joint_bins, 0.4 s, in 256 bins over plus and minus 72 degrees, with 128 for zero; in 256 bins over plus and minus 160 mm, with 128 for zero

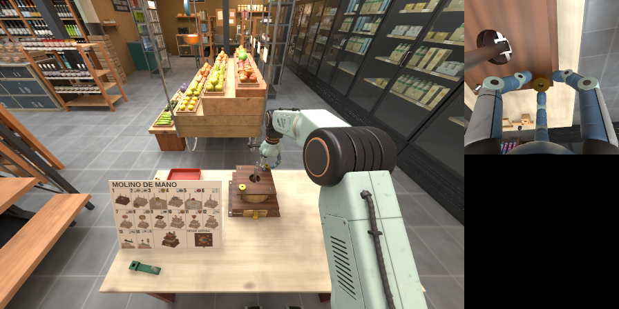R joints -4 36 68 0 66 42, 591 41 178, 0 0 -100, 78 -62 0, 39, tips 0 -27 146, 24 14 146, -24 14 147. Torso joints 222. Base. Head 0 41. Camera 59 210 717, 75 0 -66, 0 -100 0

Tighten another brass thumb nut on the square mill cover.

128 128 128 128 128 42 70 128 128 128 128 128 128 128 128 128 128 128 128 128 128 128
